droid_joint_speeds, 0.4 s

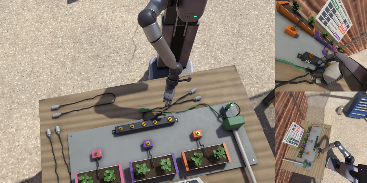R joints 118 25 31 100 57 46 -66, 575 -143 936, 7 -2 -100, 94 -34 7, 36, tips 12 15 104, 20 63 105, 5 63 105, -8 34 55. Torso joints 832. Base. Camera 1167 -324 2263, -44 1 -90, 2 100 0

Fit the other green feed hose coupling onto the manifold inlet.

[-0.19, -0.11, -0.32, -0.42, 0.19, -0.07, -0.65, 0.55, 0.000, 0.000, 0.000, 0.000, 0.000, 0.000, 0.000, 0.000, 0.000, 0.000, 0.000, 0.000, 0.000, 0.000, 0.000, 0.000]
